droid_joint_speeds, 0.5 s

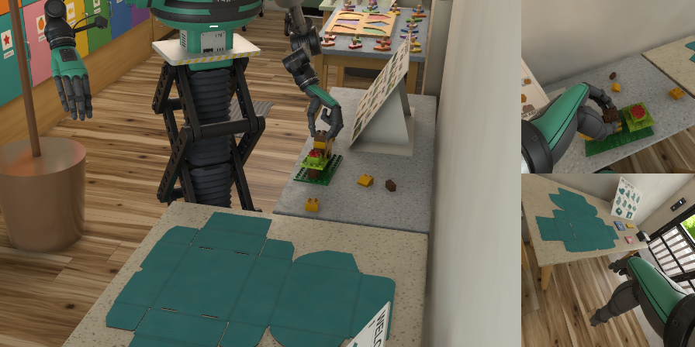R joints 8 142 -50 128 38 5 83, 329 -461 266, 0 0 -100, 100 0 0, 96, tips 15 -12 123, 21 106 124, 4 106 125, -13 107 122, -28 104 102. L joints -15 28 -23 131 -17 -76 94, 379 174 107, 31 -30 -90, -66 -75 2, 26, tips 15 -25 124, 24 -66 125, 7 -67 124, -10 -43 56, -22 -42 51. Torso joints 335. Base. Camera 1891 -763 843, -81 40 -44, 44 90 2

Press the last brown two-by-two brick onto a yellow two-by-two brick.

[0.01, 0.00, -0.01, 0.00, 0.00, 0.00, 0.00, 0.00, 0.000, 0.000, 0.000, 0.000, 0.000, 0.000, 0.000, 0.000, 0.000, 0.000, 0.000, 0.000, 0.000, 0.000, 0.000, 0.04, -0.01, 0.03, 0.12, 0.05, -0.14, -0.08, 0.65, -0.002, 0.043, 0.009, 0.002, -0.026, 0.005, 0.000, -0.023, 0.005, 0.000, 0.000, 0.000, 0.000, 0.000, 0.000, 0.000, 0.000, 0.000, 0.000]
